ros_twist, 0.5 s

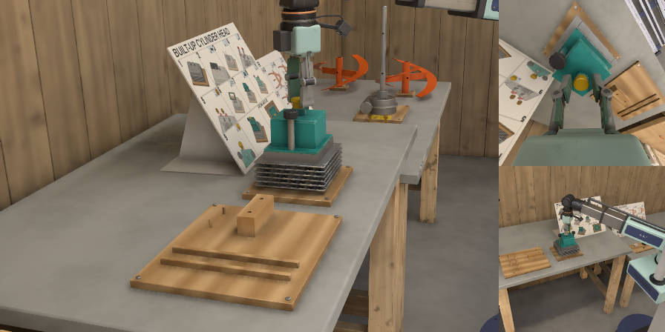R 562 447 166, 0 0 -100, -71 70 0, 36. Base. Camera 209 1633 446, 34 -88 -32, -94 -35 -4

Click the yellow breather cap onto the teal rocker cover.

twist: {linear: {x: 0.000, y: 0.000, z: 0.037}, angular: {x: 0.00, y: 0.00, z: 0.00}}
gripper: {position: 0.076}
cmd_vel: {linear: {x: 0.000, y: 0.000}, angular: {z: 0.000}}
